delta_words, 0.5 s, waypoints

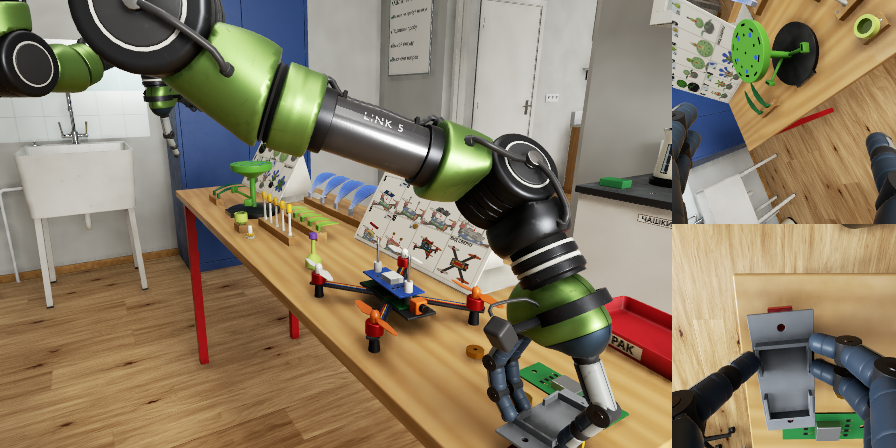R 201 308 376, 0 100 0, -56 -1 83, 38, tips 0 -28 145, 12 28 146, -12 27 147. L -389 83 1199, 21 70 69, -21 72 -66, 126, tips 0 75 145, 12 -74 147, -12 -74 147. Base. Camera 1148, 0 27 96, 100 1 0

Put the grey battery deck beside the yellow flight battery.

R down 6 near 1 tipaway 0 close 15t500503499i500497499m500497499 L right 0 B500500500
